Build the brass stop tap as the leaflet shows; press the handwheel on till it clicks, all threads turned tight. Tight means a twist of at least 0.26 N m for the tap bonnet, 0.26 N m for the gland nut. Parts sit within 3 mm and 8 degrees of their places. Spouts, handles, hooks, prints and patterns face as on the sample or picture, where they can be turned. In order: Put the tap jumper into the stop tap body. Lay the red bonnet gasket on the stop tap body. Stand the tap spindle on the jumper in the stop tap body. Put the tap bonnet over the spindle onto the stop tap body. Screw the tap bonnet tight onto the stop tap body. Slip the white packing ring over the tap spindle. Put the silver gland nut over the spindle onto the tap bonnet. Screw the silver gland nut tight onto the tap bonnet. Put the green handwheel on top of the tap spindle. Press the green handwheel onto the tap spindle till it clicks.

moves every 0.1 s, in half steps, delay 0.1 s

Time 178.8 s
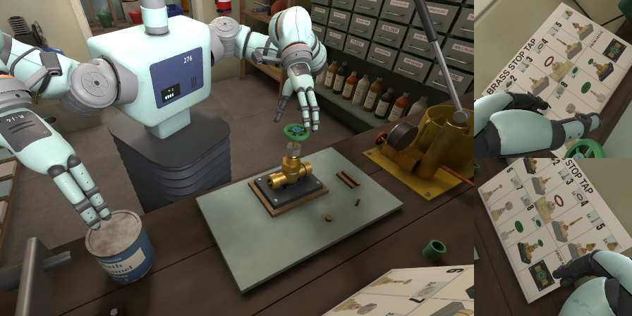C541 R453558300500600500577500436080t513490603i518589604m503590605e371512351 L535572362505596473483528595044t566444582i522388590m504386598e562574451

Lt486482489i500495495m500493494
Lt493497499i497505505m500503502
Lt495509507i492531520m499531515
Lt490522510i493559523m500573505
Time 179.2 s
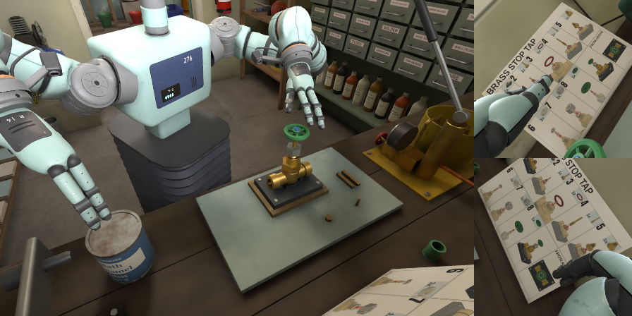C541 R453558300500600500577500436080t513490603i518589604m503590605e371512351 L535572362505596473483528595022t550416565i520385588m504378592e562574451

Lt482533507i496568512m501578474
Lt473538497i499546502m502554460
Lt479528496
Lt487516496m501504489
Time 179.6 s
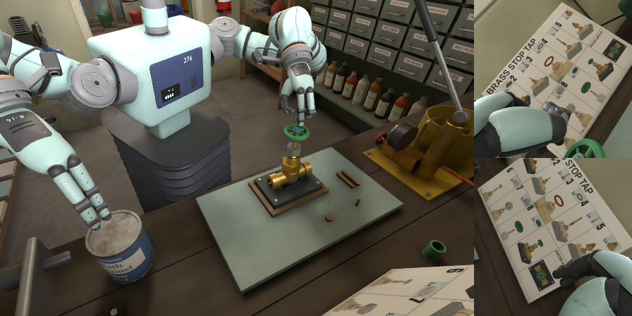C541 R453558300500600500577500436080t513490603i518589604m503590605e371512351 L535572362505596473483528595000t528451571i514453606m505462571e562574451

Lt495505498m500501495
L500498504t499502499m500500496
L500502507t498502498i500504499m500500497
L501506510
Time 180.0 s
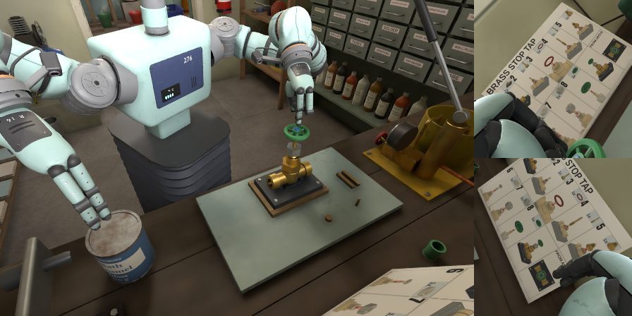C541 R453558300500600500577500436080t513490603i518589604m503590605e371512351 L535572362505596473483528595000t519461569i514456606m505464563e562574451

L499508509
L499510506
L501512503
L502510501
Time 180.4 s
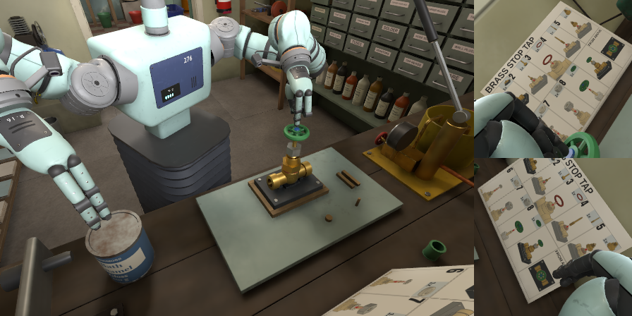C541 R453558300500600500577500436080t513490603i518589604m503590605e371512351 L535574363505596473483528595000t518463567i514460605m505464562e562576452

L500510500e495516497
L500516500e495520497
L501518498
L502520497
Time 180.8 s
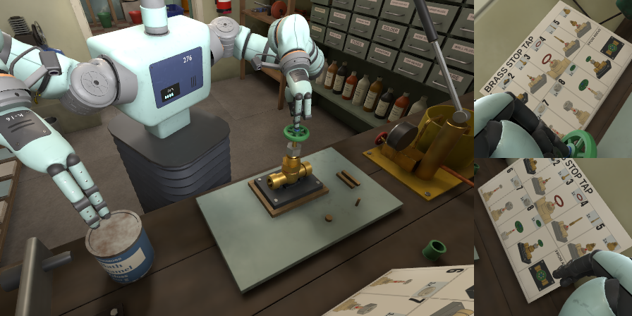C541 R453558300500600500577500436080t513490603i518589604m503590605e371513351 L535575363505596472483529594000t518463567i514459605m505464562e562578452

L502522497503500499500
hold
hold
L502516497
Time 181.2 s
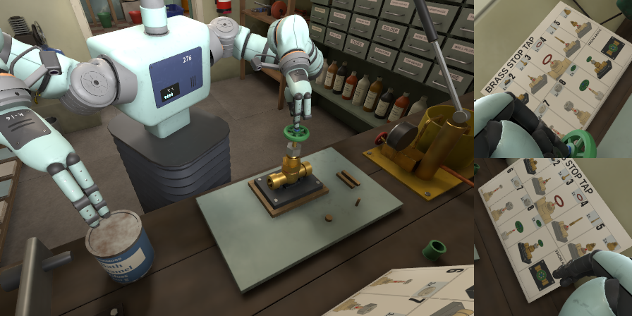C541 R453558300500600500577500436080t513490603i518589604m503590605e371513351 L535575363505596471483529594000t518463567i514460605m505464562e562578452

L501510498
L502500501
L500490504
L499484506
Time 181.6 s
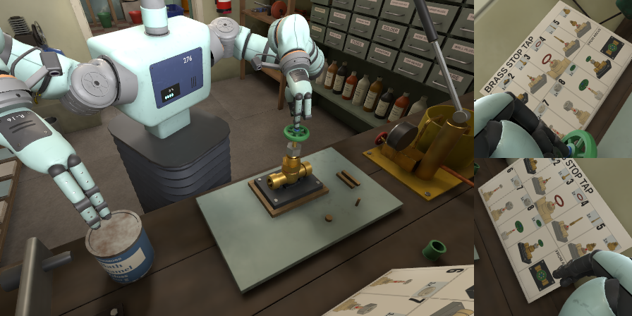C541 R453558300500600500577500436080t513490603i518589604m503590605e371513351 L535575363505596473483528595000t518463567i514460604m505464562e562577452

L497482505
hold
L500494504
hold
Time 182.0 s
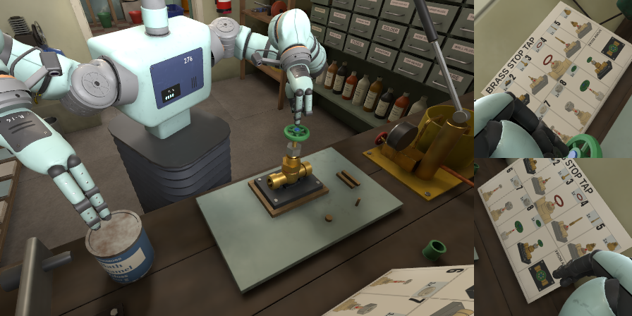C541 R453558300500600500577500436080t513490603i518589604m503590605e371513352 L535573363505596473483528595000t518463567i514460605m505464562e563575452

L501498503
hold
Lt500500507i499493502m500500504
Lt498507525i500477504m499496519
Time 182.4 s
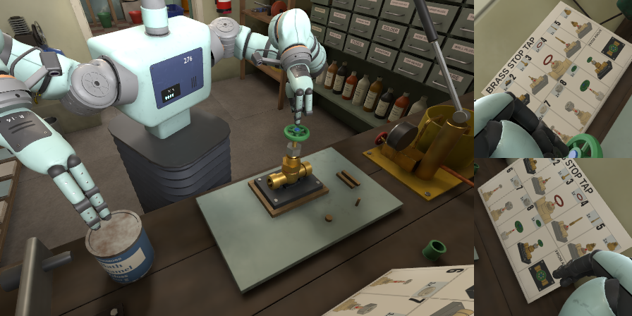C541 R453558300500600500577500436080t513490603i518589604m503590605e371513352 L535573363505596473483528595000t518463567i514460605m505464562e563575452

Lt496528536i502465503m499476537
Lt496543528i504461498m500454537
Lt497539513i505475497m501456523
Lt499525501i504483496m501467506
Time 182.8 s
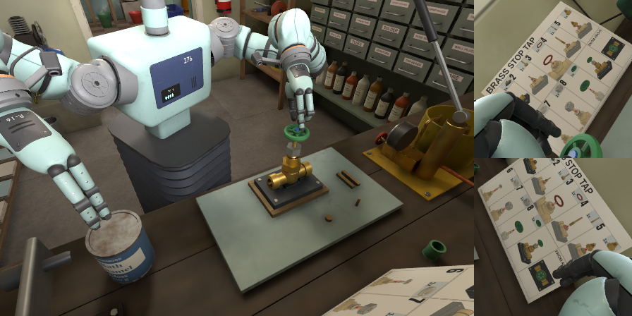C541 R453558300500600500577500436080t513490603i518589604m503590605e371513352 L535573363505596473483528595052t514493604i516423607m504434604e563575452

Lt499512499
Lt500505499
hold
L499498502502500501500t500493501i501501500m500504500
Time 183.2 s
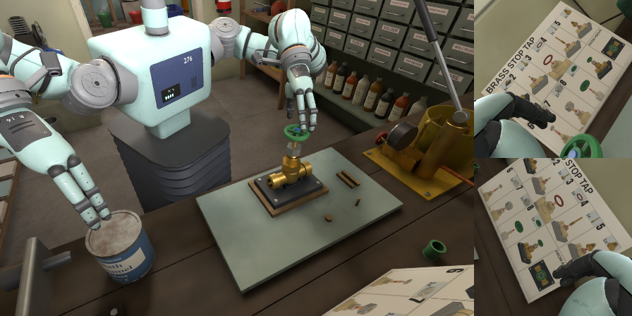C541 R453558300500600500577500436080t513490603i518589604m503590605e371513352 L535573363505596473483528595081t513510603i519414605m505411605e563575452

L500500500508500503500t500491501i501507500m500510500
L500502500515500502500i501507500m500511500
L500504496521500504500t500495500i500503499m500505500
L500506493527500505500t500497500i500501499m500503500
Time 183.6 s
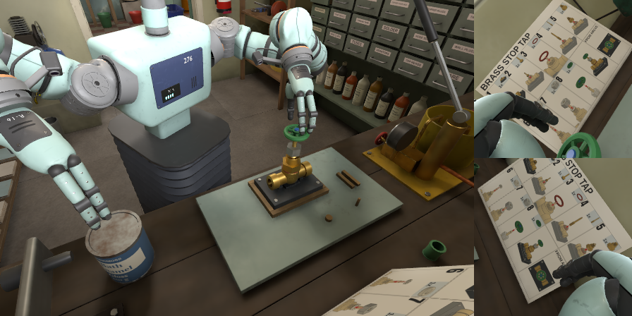C541 R453558300500600500577500436080t513490603i518589604m503590605e371513352 L535574363503598481483519597068t513502604i520422606m505421605e562571449

L500510496527500505500t500496500i500499500m500502500
L499512497522500502500t500496500m500503500
L500514500513500501500t500499500i500501500m501500500
L501512503t500501500
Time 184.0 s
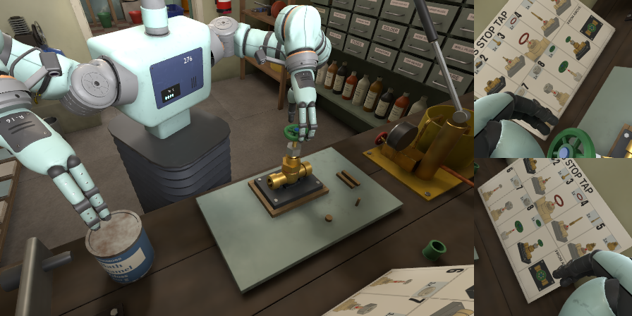C541 R453558300500600500577500436080t513490603i518589604m503590605e371513352 L535577362500600500482501598063t513497604i520421606m505423605e561566445

L500506504m500499500
hold
hold
Lt500496500i500502500m500503500
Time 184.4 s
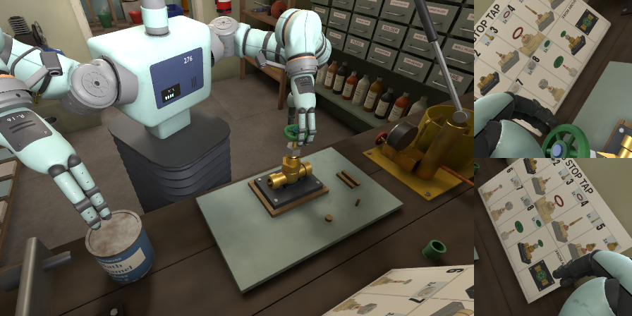C541 R453558300500600500577500436080t513490603i518589604m503590605e371513352 L535578362500600500482500598063t513499604i520423606m505422605e561566445

Lt500495500i500504500m500505500
L501498503t500495500i500504500m500505500
Lt500495500i500504500m500505500
Lt499500500i500504500m500505500
Li500504500m500505500
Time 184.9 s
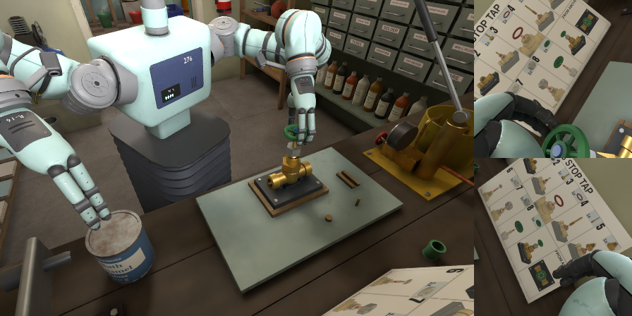C541 R453558300500600500577500436080t513490603i518589604m503590605e371513352 L535579362500600500482500598054t513494604i520428605m505428605e561566445

Li500504500m500499500
Lt500499500i500505500m500499500
Lt500496500i500500499m500501500
Li500499500
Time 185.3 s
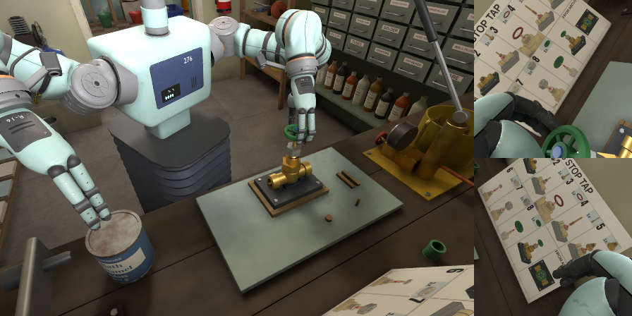C541 R453558300500600500577500436080t513490603i518589604m503590605e371513352 L535579362500600500482500598054t512496604i520431606m505429605e561566445

Lt500495500m500502500
L500494504t500496500i500501500
L501492503
hold
L498494503
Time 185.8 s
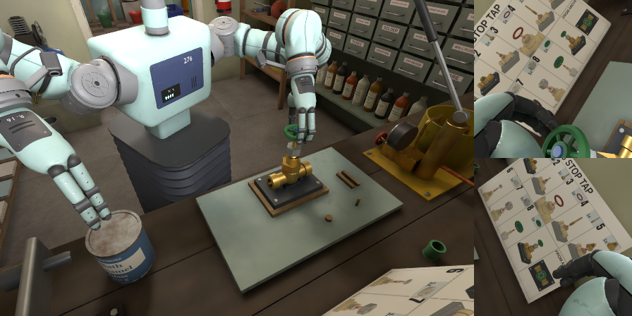C541 R453558300500600500577500436080t513490603i518589604m503590605e371513352 L535578362500600500482500598053t513495604i520429605m505429605e561566445

hold
hold
L501500503
L501502503
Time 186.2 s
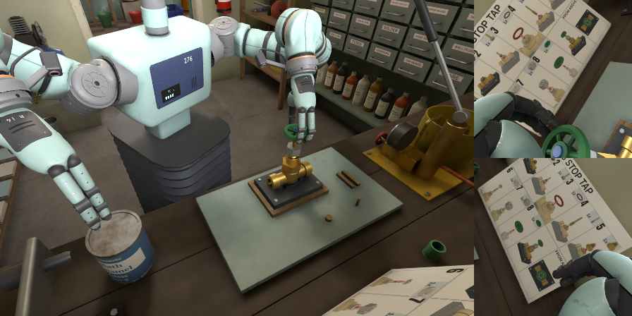C541 R453558300500600500577500436080t513490603i518589604m503590605e371513352 L535578362500600500482500598053t513495604i520429605m505429605e561566445

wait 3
Lt500499500i500501500m500501500
Lt500499500i500499500m500500501
Lt500501500m500499500
Lt500502500i500498500m500498500
Lt500503500i500497500m500497499
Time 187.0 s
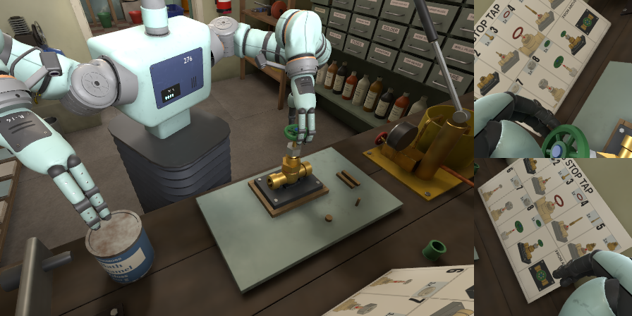C541 R453558300500600500577500436080t513490603i518589604m503590605e371513352 L535579362500600500482500598055t512496604i520428605m505428606e561566445

Lt500503500i500497500m500497500
Lt500506500i500492500m500492500
hold
hold
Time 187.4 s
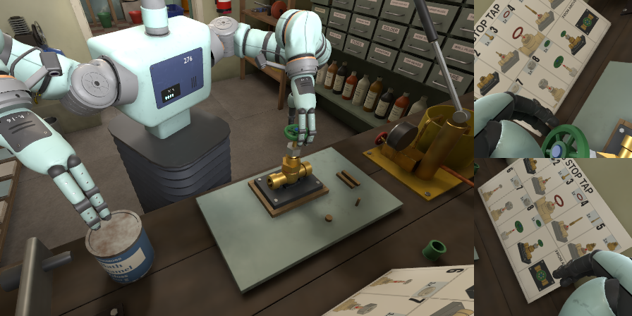C541 R453558300500600500577500436080t513490603i518589604m503590605e371513352 L535579362500600500482500598068t512501604i520421605m505421606e561566445

hold
L500492504
L500484504t500499500
L498466503e496486491
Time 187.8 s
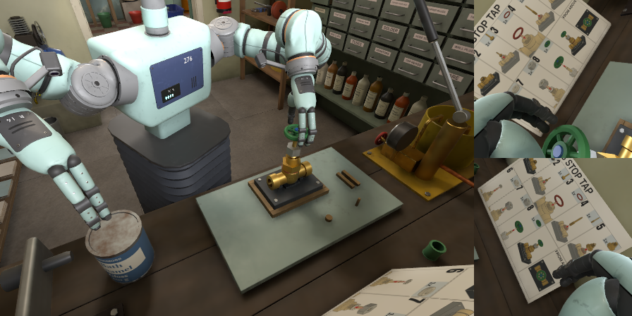C541 R453558300500600500577500436080t513490603i518589604m503590605e371513352 L535577362500600500482500598071t512502604i520419605m505419606e561565445

L499446502
L499436502
L500432504
L500442504
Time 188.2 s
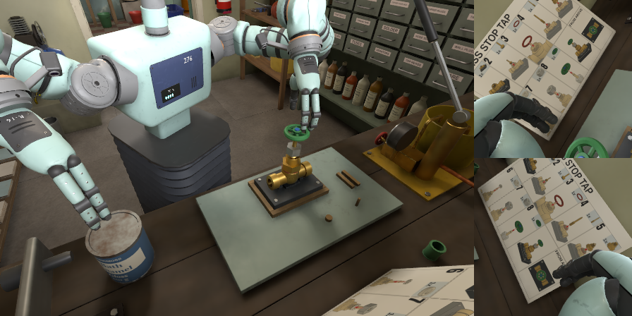C541 R453558300500600500577500436080t513490603i518589604m503590605e371512352 L535565362500600500482500598070t512501604i520419605m505419606e560556443

L500460504
L501476503
hold
L500496504
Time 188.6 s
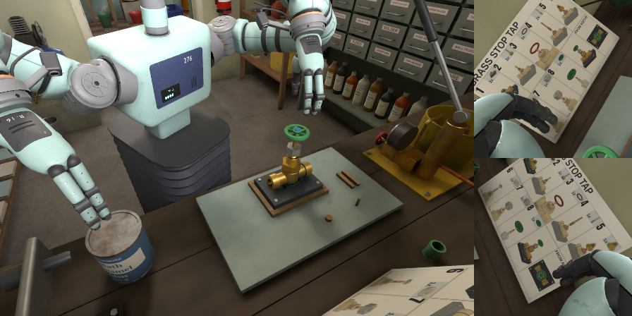C541 R453558300500600500577500436080t513490603i518589604m503590605e371512352 L535559362500600500482500598070t512501604i520419605m505419606e560552442

hold
hold
hold
hold
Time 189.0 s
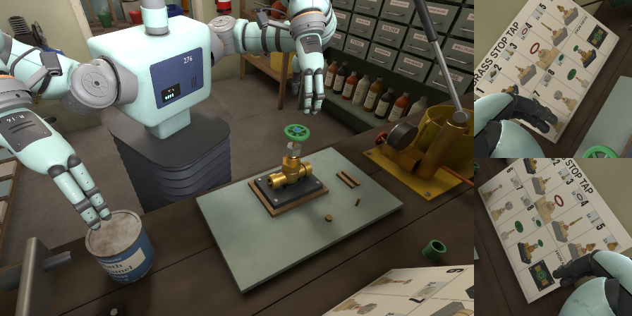C541 R453558300500600500577500436080t513490603i518589604m503590605e371512352 L535559362500600500482500598070t512501604i520419605m505419606e560552442

hold
hold
hold
hold
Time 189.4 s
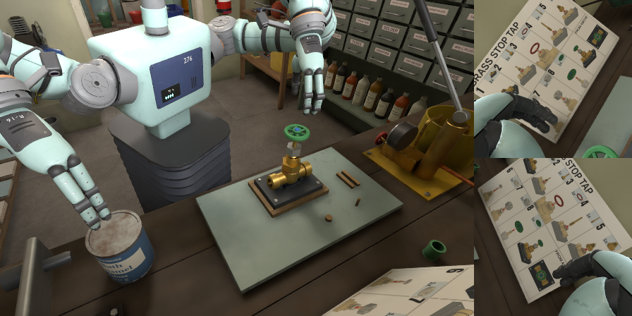C541 R453558300500600500577500436080t513490603i518589604m503590605e371512352 L535559362500600500482500598070t512501604i520419605m505419606e560552442

done
